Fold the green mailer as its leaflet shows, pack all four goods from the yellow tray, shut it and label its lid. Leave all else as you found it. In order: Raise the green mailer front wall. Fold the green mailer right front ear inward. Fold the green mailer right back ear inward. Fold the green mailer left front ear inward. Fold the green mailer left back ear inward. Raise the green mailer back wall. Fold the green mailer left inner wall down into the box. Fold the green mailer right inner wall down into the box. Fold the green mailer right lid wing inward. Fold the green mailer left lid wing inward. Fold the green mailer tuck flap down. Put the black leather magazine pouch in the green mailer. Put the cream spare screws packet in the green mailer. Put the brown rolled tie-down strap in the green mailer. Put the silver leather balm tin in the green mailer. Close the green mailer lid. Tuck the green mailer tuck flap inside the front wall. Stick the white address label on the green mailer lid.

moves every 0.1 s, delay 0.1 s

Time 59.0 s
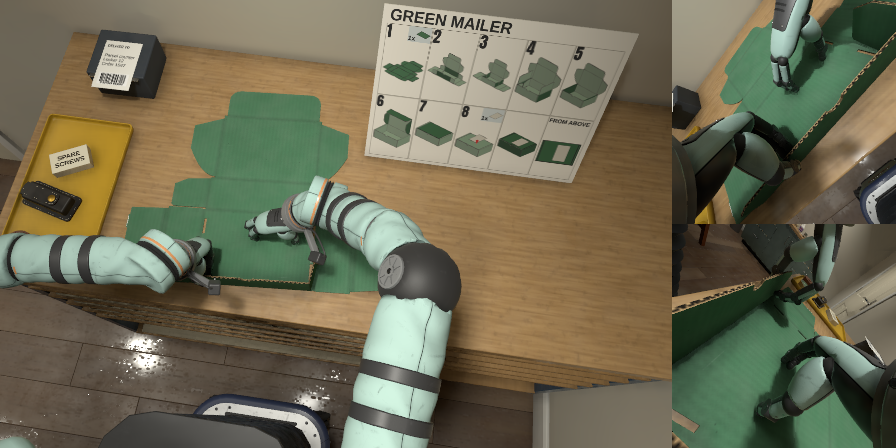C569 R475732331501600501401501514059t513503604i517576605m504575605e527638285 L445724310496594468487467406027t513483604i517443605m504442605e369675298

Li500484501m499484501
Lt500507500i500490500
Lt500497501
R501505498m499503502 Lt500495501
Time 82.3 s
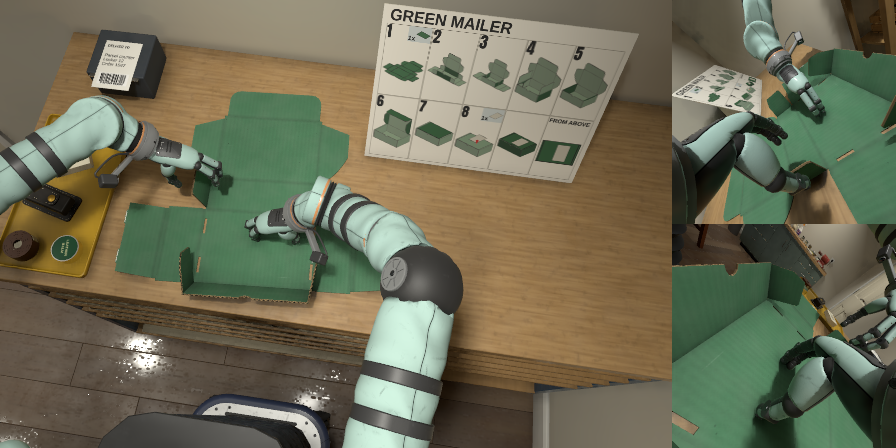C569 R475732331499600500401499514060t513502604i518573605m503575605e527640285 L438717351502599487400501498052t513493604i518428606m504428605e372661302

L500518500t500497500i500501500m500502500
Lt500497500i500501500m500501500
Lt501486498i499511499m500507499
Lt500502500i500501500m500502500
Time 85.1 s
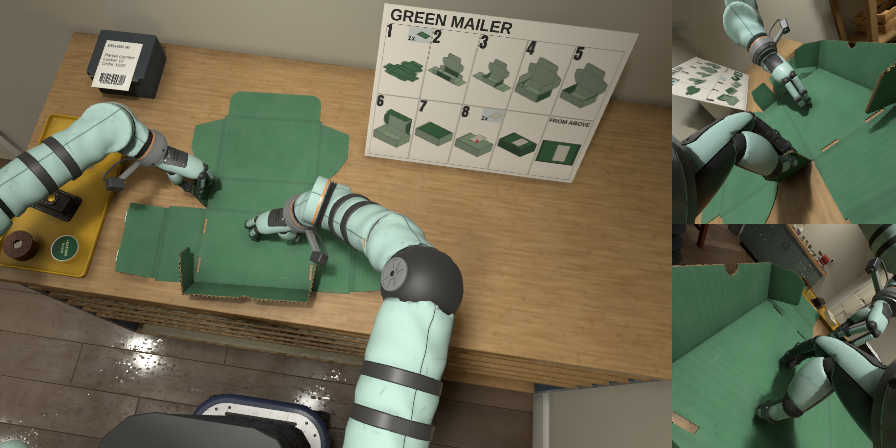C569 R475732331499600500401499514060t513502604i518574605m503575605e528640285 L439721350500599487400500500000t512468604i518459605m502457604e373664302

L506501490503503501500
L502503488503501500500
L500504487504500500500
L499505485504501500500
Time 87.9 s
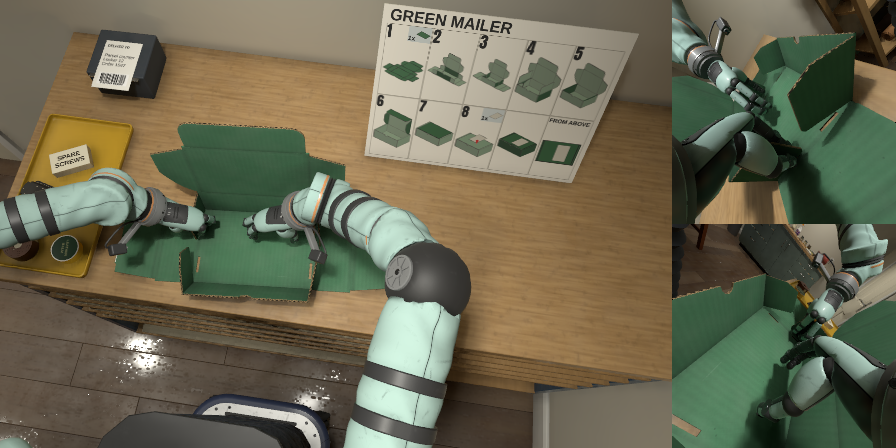C569 R476727330499600500401499514060t513503604i518575606m503576605e528634284 L439730334501599513400500503000t511467604i518459605m501457604e356664296

hold
hold
R502483495503508498500
R505467491506517497500 Li497529481
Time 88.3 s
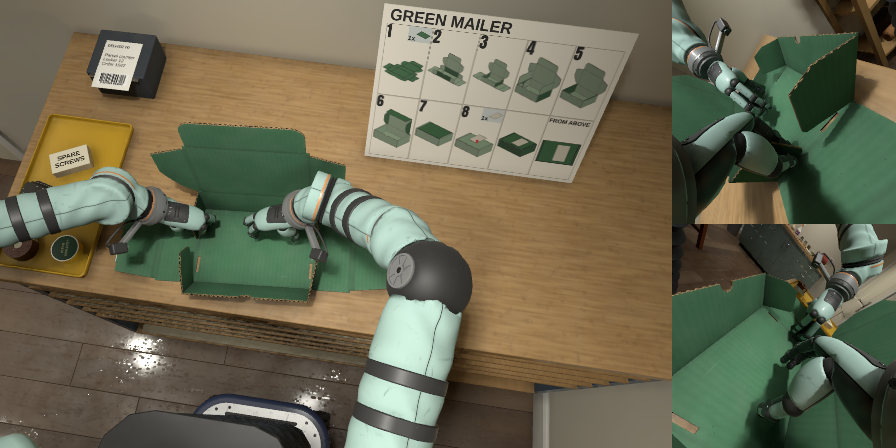C569 R476724330501600502402500520060t513503604i518575606m503576605e529630283 L439730334501599513400500503000t511467604i518459605m501457604e356664296

R507463486508524495500
R509466483509531494500
R510478481511537493500
R511491480513541491500e469472493
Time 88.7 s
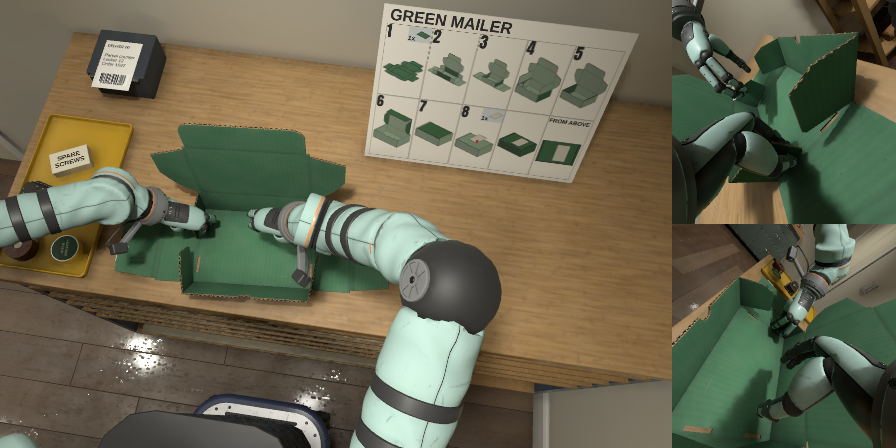C569 R480710323512598514421501562060t513503604i518575606m503576605e526608275 L439730334501599513400500503000t511467604i517459605m501457604e356664296

R513497480514542490500e476493502
R515499480514543490500e485511510
R515499479513543490500e482520515
R513500479512542490500e462517515
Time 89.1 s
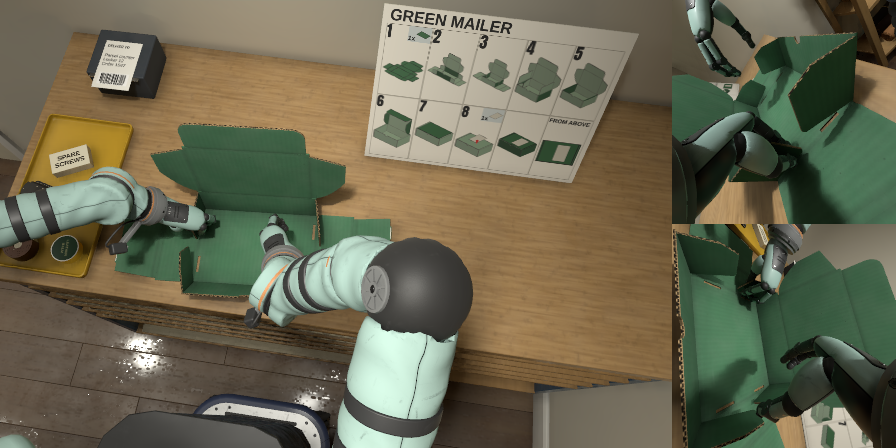C569 R487709315537591518475491597060t513503604i518575606m503576605e518609278 L439730334501599513400500503000t511467604i517459605m501457604e356664296

R510500481511538490500e445507509
R507499485510531492500
R503499492506518495500
hold
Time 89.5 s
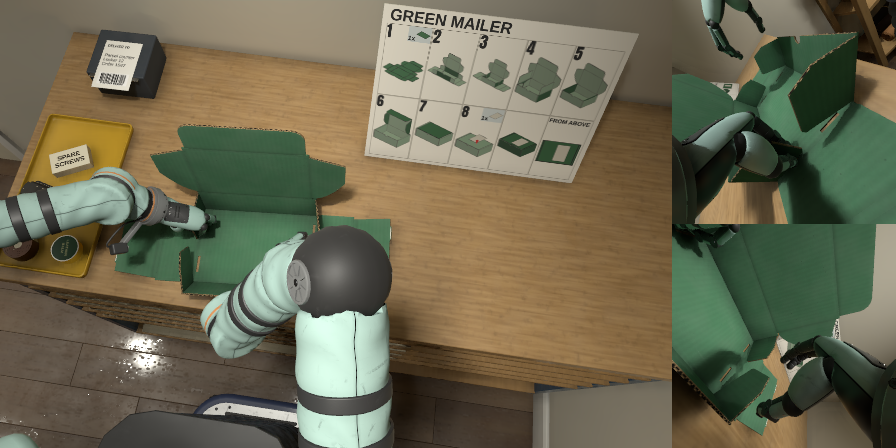C569 R491708308552585510518478596060t513503604i518575606m503576605e500610279 L439730334501599513400501503000t511467604i517459605m501457604e356664296

hold
hold
hold
hold
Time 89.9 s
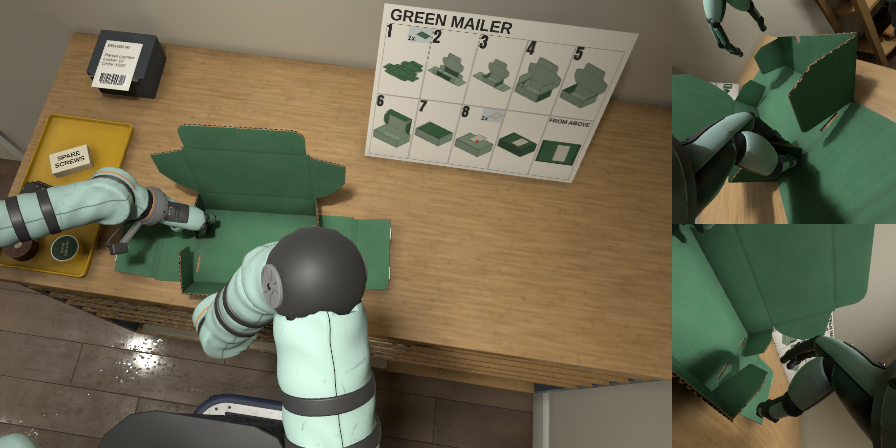C569 R491708308553584509518478596060t513503604i518575606m503576605e499611279 L439730334501599513400500503000t511467604i517459605m501457604e356664296

R500500499
hold
hold
hold
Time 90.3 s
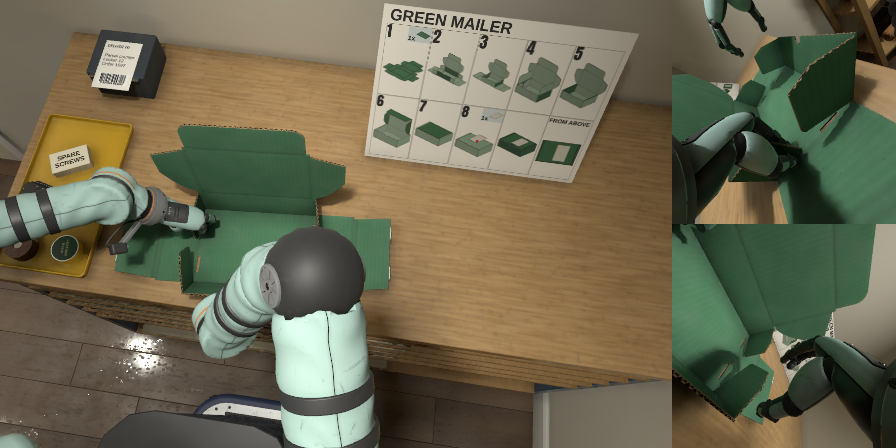C569 R491709308553584509518478596060t513503604i518575606m503576605e499611280 L439730334501599513400501503000t511467604i517459605m501457604e356664296

Rt500499500i500502499 Li497530480m503511495
Rt500491500i500511497m500506499
Rt500479496i500523492m500518495
Rt499472489i500529487m500528490
Rt500475485i500524487m500527487
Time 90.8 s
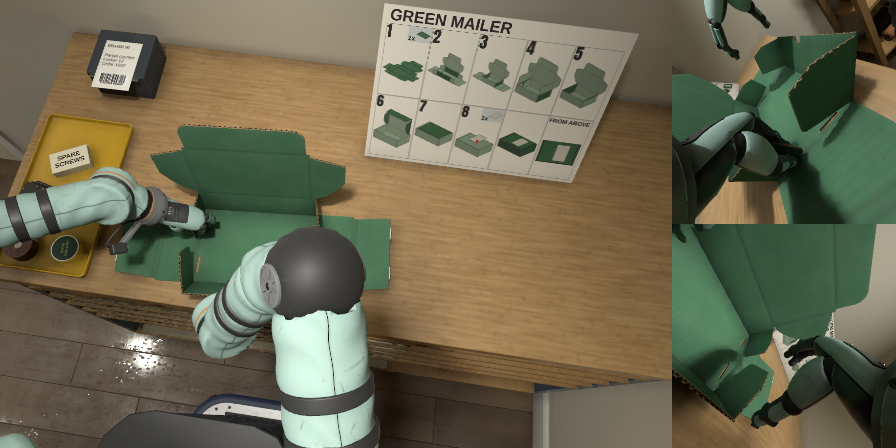C569 R491709308553584509518478596080t512479599i518601596m503598599e499611280 L439730334501599513400501503000t511467604i517459605m503457604e356664296

Rm500518490
hold
hold
Rm500501499
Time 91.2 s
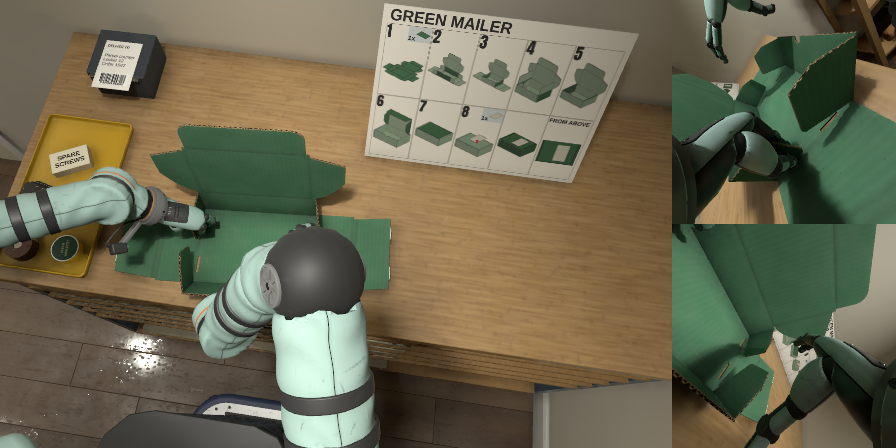C569 R491709308553584509518478596080t513469589i518610590m503610591e499611280 L439730334501599513400501503000t511467604i517459605m503457604e356664296

R501503500501501500500t500505504i500494505m500494505 Lt509463476m501510495
R503510500501502500500t500510508i500488509m500488509
R503516500501502500500t500511509i500488509m500488509
R501521501t500508506i500494504m500494504
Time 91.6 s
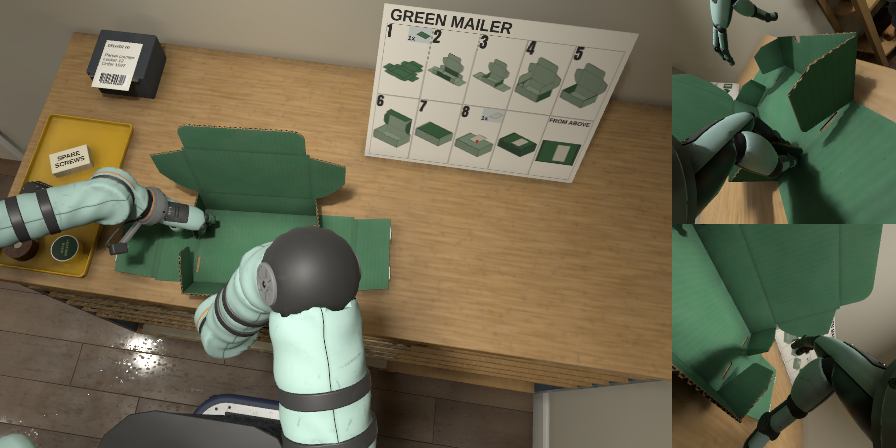C569 R492713309553584509520477595080t513477596i518600597m503601599e497615281 L439730334501599513400500503000t512467604i517459605m501457604e356664296

R501519506499500501500t500503503i500498501m500499500 Lm503511494
R501510516496500501500t500507502i500490503m500494501
R502502522495500501500t500495496i500498500m500499500
R503498521495500502500t502499498i500498501m500498501
